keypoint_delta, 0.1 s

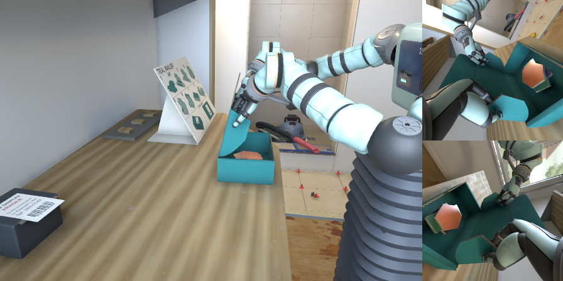R 85 248 985, -46 89 6, -37 -13 -92, 0, tips 11 24 103, 17 33 102, 4 36 102. L 64 249 802, -46 89 5, 12 12 -98, 0, tips 12 -28 103, 17 -37 103, 4 -40 102. Base. Camera 416, 0 35 94, 100 0 0

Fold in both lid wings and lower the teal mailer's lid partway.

R530522495473484503474484503t506528488i498486491m500499499 L529522496473485504474484504t504473488i499515491m500501499 B500500500
